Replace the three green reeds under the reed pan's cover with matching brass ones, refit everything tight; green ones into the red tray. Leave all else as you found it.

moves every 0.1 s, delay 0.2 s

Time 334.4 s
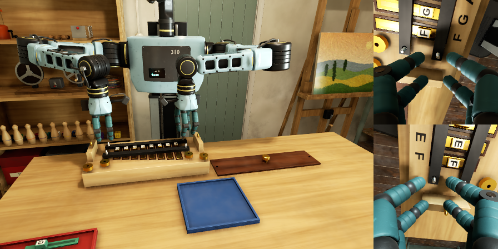C524 R433582418500600500540500408025t519479631i519521631m481519630r481481630e367521458 L500583432500600500459500591027t519521631i519478631m481481631r481519631e575523447

R511495462500429500500 L503492476500427500500m500499500e497493499
R512499460499428500500r500499500 L503496472500426500500e495494498
R511506463499430500500 L503499470500426500500e493494497
R510511468499434500500 L503500471500426500500
R507514478499447500500 L502501471500426500500
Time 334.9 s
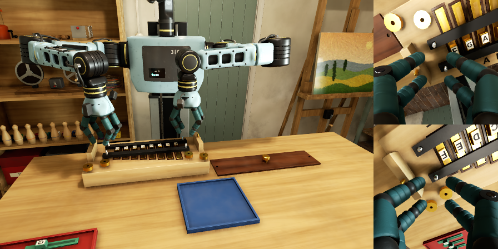C524 R437579404500600501598500480025t519479631i519521631m481521631r481479631e375520450 L501579422500600500401500515027t519521631i519478631m481479631r481520631e573519447

R504513486499461500500 L502503472499426500500
R502509494499477500500 L502507476499427499500
L502512481499432499500
L502513487500445500500
R500500501 L501512492500460500500
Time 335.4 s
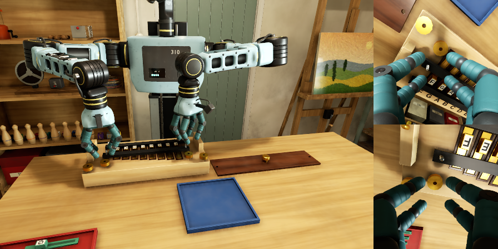C524 R439584396500600500591500542025t519479631i519521631m481521631r481479631e381523445 L501580411500600500438500422027t519521631i519478631m481479631r481521631e570519445

L501507496500477500500
L500503499499489500500
hold
hold
L501499501500500500500
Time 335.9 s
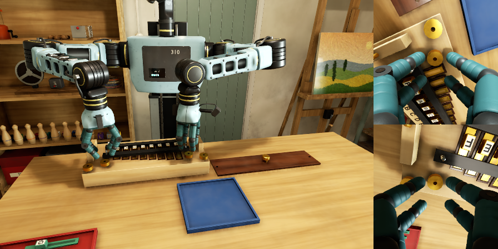C524 R439584396500600500590500543025t519479631i519521631m481521631r481479631e381523445 L502584407500600500479500402027t519521631i519478631m481479631r481521631e569520444

hold
R500502501t500504500i500496500m500495500r500505500 L501503501t500495500i500505500m500505500r500496500
R500508501e501501499 L501508502
R500515501m500495500r500505500e501503499 L501516502t500495500i500505500m500505500
R499522501t499500500i500499500m500498499r500502499e502506498 L501522502t500498499i500503499m500502499
R499523501t500505499i500492498m500491497r500509497 L501523502t500493498i500510497m500509497r500491498
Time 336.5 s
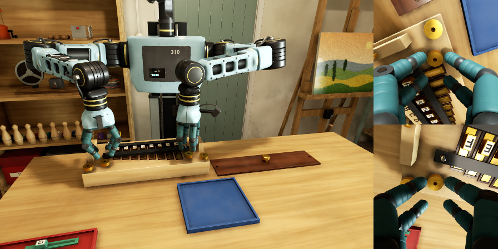C524 R439585396500600500590500543020t519482631i519518631m481518631r481482631e381523445 L502585408500600500479500402020t519518631i519482631m481482631r481518631e569521444

R500518501t500502500i500497499m500496499r500504499 L501518502t500497499i500503499m500503499r500497499
R500511501t500507498i500489496m500489496r500511496 L500510501t500494498i500509497m500509497r500491497
Rt500501500i500499500m500499500r500500501 Lt500503502i500497502m500497502r500503502
Rt500499501i500503502m500505502r500495502 Lt500504502i500496502m500496502r500503502
Ri500506503m500508503 Lm500494503
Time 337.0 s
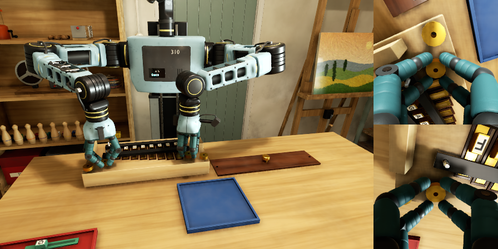C524 R439593396500600500590500543009t519486630i519512629m481510629r481490629e381526445 L502593408500600500479500402006t519512630i519489629m481489629r481512629e569524444

Rt500498501i500504502m500506502 L501500501t500502500m500497501r500504501
Lr500504501
Rt500504500i500495500m500496500r500504500 Lt500494500i500505500m500506500r500498501
L500501501t500495500m500506500r500497501
R500500501t500505500i500495500m500495500 Lt500494500i500505500m500506500
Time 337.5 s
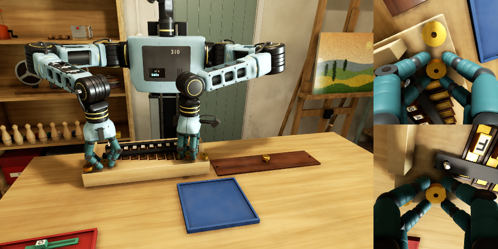C524 R439593396500600500590500543013t518485631i519515631m481515631r481485631e381526445 L502593408500600500479500402014t519515631i519485631m481485631r481513630e569524444

Rt500505500i500495500m500495500r500504500 Lt500494500i500505500m500506500r500495500
Rt500505500i500495500m500495500r500504500 L501502502t500494500i500505500m500506500r500495500
Rt500505500i500495500m500495500r500504500 Li500501500r500495500
Rm500495500r500504500 Lt500496498i500505498m500507497r500495498
R501500501t500503499i500494498m500495498r500504499 Lt500490494i500515492m500516491r500486493
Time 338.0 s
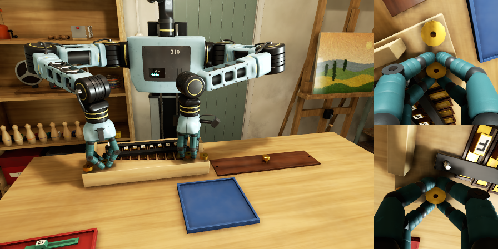C524 R439593396500600500590500543000t519493631i519508631m481508631r481491631e381526445 L502593408499600500479500402000t519507632i519492632m481492632r481510631e569524444

Rt500510495i500484492m500485492r500515493 Lt500485491i500523486m500523485r500478487
Rt500516491i500475486m500477486r500523487 Lt500485491i500524486m500524485r500478487
R500499501t500518490i500474484m500475485r500525485 L500500501
R500495501t499514492m500479487r500521487 L500496501
R500491502 L500492501
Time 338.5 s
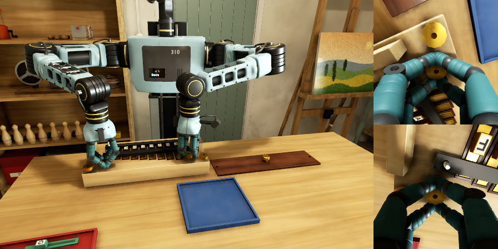C524 R439594396500600500590500543000t519497630i519503630m481502629r481496630e381526445 L502593408500600500479500402000t520502629i519496629m481498629r481504629e569524444

R500486501 L500486501
R501482501500498500500 L500482501500498500500
R501482501500490500500t499512494i500480488m500483490r500518489 L500482501500491500500
R500484502500478500500m500482490 L500484501500480500500e500491501
R500484503500461500500r500519489 L500485502500464500500e499489501
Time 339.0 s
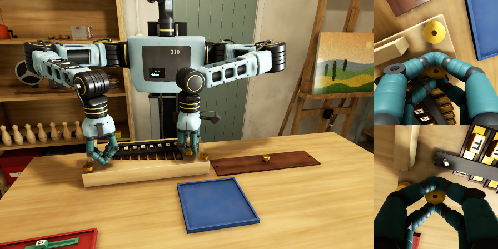C524 R439589396500600500590500544000t520497629i519503630m481502629r481496630e381525445 L502589408500600500480500402000t520501628i519495630m481498629r481504629e569523444

R500484505500446500500i500479487m500482489 L500484505500451500500
R499486510500436500500t499514492i500477485m500479487r500521487e497495503 L499486510500441500500
R498491516500432500500e493495506 L498490516500437500500
R497495520500431500500 L496494520500435500500
R497497523500431500500 L495497523500435500500
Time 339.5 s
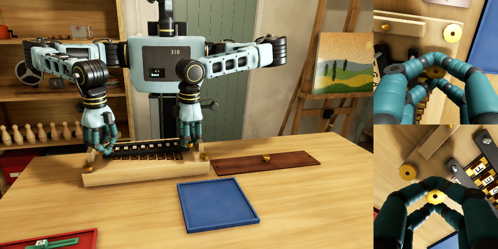C524 R439583397500600500546500589000t520497630i519503630m481502630r481496630e380523446 L502583409500600500538500407000t520501628i519495630m481498629r481504629e569519445

R497500522500431500500 L496500522501435500500
R497502520500432500500 L497503519501437500500
R498505514500442500500e494503505 L499505513501447500500
R499507508500455500500e498500502 L499506508500459500500
R500506504500473500500 L500505504500475500500e499498500
